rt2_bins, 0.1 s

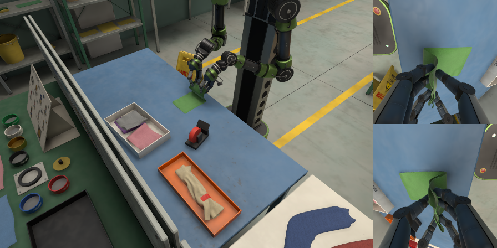R 420 -40 79, 33 23 -92, -94 3 -33, 0, tips 0 -10 147, 12 5 149, -12 8 148. L 418 45 80, 33 -23 -92, 94 4 33, 0, tips 0 9 147, 12 -9 149, -12 -7 148. Base. Camera 1140 888 944, -40 -57 -72, -80 60 -3

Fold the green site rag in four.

0 133 128 129 128 137 128 255 128 128 128 128 128 128 128 128 128 133 129 129 128 137 128 255 128 128 128 128 128 128 128 128 128 128 128 128
